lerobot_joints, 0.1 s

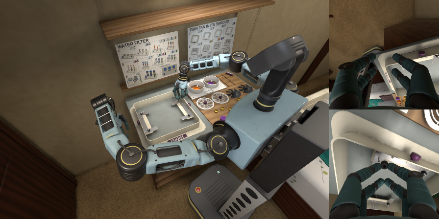R joints 99 11 -112 60 -61 70 32, 564 -19 92, -5 23 -97, -98 -17 0, 10, tips 19 -13 131, 19 14 131, -19 8 129, -19 -7 129. L joints 121 73 -118 83 -73 97 -21, 453 446 177, -9 -15 -98, 87 -50 0, 33, tips 18 25 131, 19 -25 131, -19 -25 131, -19 25 131. Torso joints 648. Base. Camera -82 516 828, 59 -37 -72, -58 -81 -6
{"right_j1.pos": 98.6, "right_j2.pos": 11.5, "right_j3.pos": -111.6, "right_j4.pos": 60.5, "right_j5.pos": -60.7, "right_j6.pos": 69.7, "right_j7.pos": 32.0, "right_grip.pos": 9, "right_thumb_x.pos": 18.5, "right_thumb_y.pos": -12.6, "right_thumb_z.pos": 130.7, "right_index_x.pos": 18.6, "right_index_y.pos": 14.1, "right_index_z.pos": 131.2, "right_middle_x.pos": -18.6, "right_middle_y.pos": 7.7, "right_middle_z.pos": 128.9, "right_ring_x.pos": -18.6, "right_ring_y.pos": -7.4, "right_ring_z.pos": 128.9, "left_j1.pos": 120.7, "left_j2.pos": 73.5, "left_j3.pos": -117.6, "left_j4.pos": 83.3, "left_j5.pos": -72.6, "left_j6.pos": 96.6, "left_j7.pos": -21.3, "left_grip.pos": 30, "left_thumb_x.pos": 18.5, "left_thumb_y.pos": 24.7, "left_thumb_z.pos": 131.2, "left_index_x.pos": 18.6, "left_index_y.pos": -24.5, "left_index_z.pos": 130.9, "left_middle_x.pos": -18.6, "left_middle_y.pos": -24.8, "left_middle_z.pos": 131.0, "left_ring_x.pos": -18.6, "left_ring_y.pos": 24.9, "left_ring_z.pos": 131.1, "t1.pos": 647.8, "forward.pos": 0.0, "left.pos": 0.0, "turn_left.pos": 0.0}

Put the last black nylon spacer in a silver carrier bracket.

{"right_j1.pos": 96.3, "right_j2.pos": 8.2, "right_j3.pos": -111.4, "right_j4.pos": 54.9, "right_j5.pos": -60.6, "right_j6.pos": 68.8, "right_j7.pos": 32.2, "right_grip.pos": 0, "right_thumb_x.pos": 18.5, "right_thumb_y.pos": -7.9, "right_thumb_z.pos": 129.4, "right_index_x.pos": 18.6, "right_index_y.pos": 6.6, "right_index_z.pos": 128.6, "right_middle_x.pos": -18.6, "right_middle_y.pos": 7.2, "right_middle_z.pos": 128.8, "right_ring_x.pos": -18.6, "right_ring_y.pos": -6.8, "right_ring_z.pos": 128.7, "left_j1.pos": 120.7, "left_j2.pos": 73.5, "left_j3.pos": -117.6, "left_j4.pos": 83.4, "left_j5.pos": -72.6, "left_j6.pos": 96.6, "left_j7.pos": -21.3, "left_grip.pos": 29, "left_thumb_x.pos": 18.4, "left_thumb_y.pos": 24.7, "left_thumb_z.pos": 131.2, "left_index_x.pos": 18.6, "left_index_y.pos": -24.6, "left_index_z.pos": 130.9, "left_middle_x.pos": -18.6, "left_middle_y.pos": -24.9, "left_middle_z.pos": 131.0, "left_ring_x.pos": -18.6, "left_ring_y.pos": 24.9, "left_ring_z.pos": 131.0, "t1.pos": 647.8, "forward.pos": 0.2, "left.pos": 0.0, "turn_left.pos": 0.0}
